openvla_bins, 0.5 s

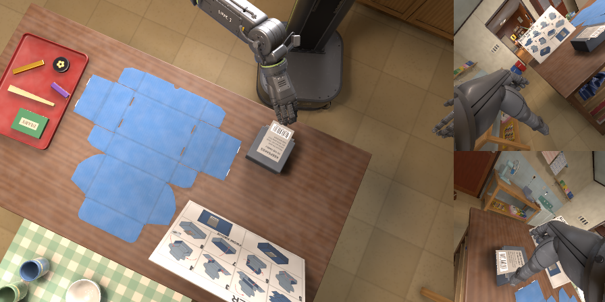R 158 -126 853, 9 34 93, 39 85 -35, 81, tips 13 -10 103, 18 89 104, 3 90 105, -11 90 102, -24 88 86. L 588 -93 851, -13 33 94, 52 -78 35, 81, tips 13 10 103, 18 -89 104, 3 -90 105, -11 -90 102, -24 -88 86. Base. Camera 1047, 1 -13 -99

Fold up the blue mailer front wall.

129 128 128 128 128 128 255 128 128 128 128 128 128 128 128 128 128 128 128 128 128 128 129 128 128 128 128 128 255 128 128 128 128 128 128 128 128 128 128 128 128 128 128 128 136 94 122
